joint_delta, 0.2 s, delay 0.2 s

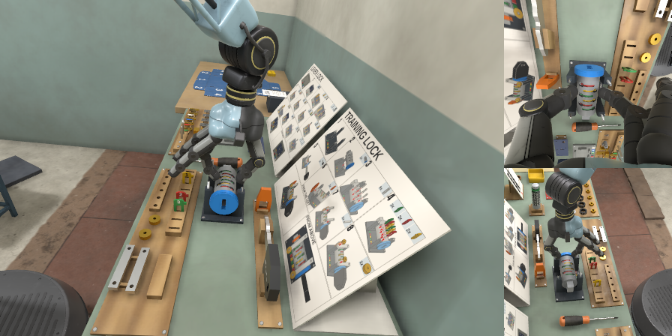R joints 32 49 43 98 -40 54 -142, 740 -21 115, -5 0 -100, -98 17 5, 35, tips 0 -30 176, 30 119 162, 0 28 178, -30 120 160. Torso joints 518. Camera 637 -550 487, 24 80 -54, 97 -21 12

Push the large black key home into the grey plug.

R526504500475505519463501t500500500i500506495m500501500r500504497
